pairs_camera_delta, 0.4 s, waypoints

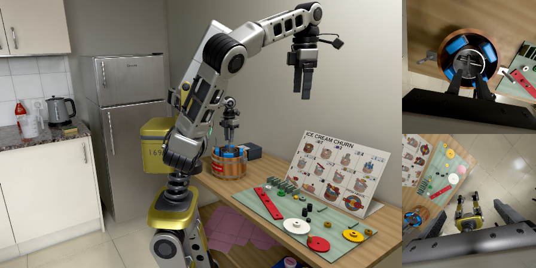R 295 -124 826, 2 95 30, -13 30 -95, 110. L 157 28 1575, 2 96 29, 60 22 -77, 30. Base. Camera 712, -2 -95 -30

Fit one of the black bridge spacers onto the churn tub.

R: position x=+0 y=+0 z=+0 | L: position x=+21 y=-29 z=-40 rotation rx=+0.2 ry=+4.0 rz=+1.2 | base forward=+0 left=+0 turn_left=+0.0
